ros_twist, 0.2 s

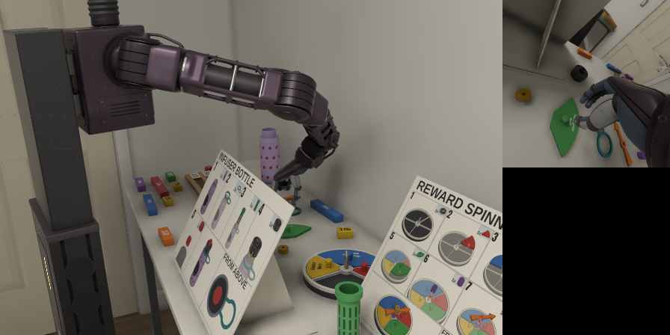R 429 -131 99, -1 0 -100, -72 69 1, 24, tips 13 21 105, 20 58 105, 5 58 105, -8 34 55, -18 33 50. Base. Camera -253 -1155 596, 47 83 -31, 86 -51 -5

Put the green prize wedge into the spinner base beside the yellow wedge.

twist: {linear: {x: -0.001, y: 0.000, z: -0.142}, angular: {x: -0.03, y: 0.00, z: 0.46}}
gripper: {position: 0.024}
thumb: {thumb_x: 0.000, thumb_y: 0.000, thumb_z: 0.000}
index: {index_x: 0.000, index_y: 0.000, index_z: 0.000}
middle: {middle_x: 0.000, middle_y: 0.000, middle_z: 0.000}
ring: {ring_x: 0.000, ring_y: 0.000, ring_z: 0.000}
little: {little_x: 0.000, little_y: 0.000, little_z: 0.000}
cmd_vel: {linear: {x: 0.000, y: 0.000}, angular: {z: 0.00}}
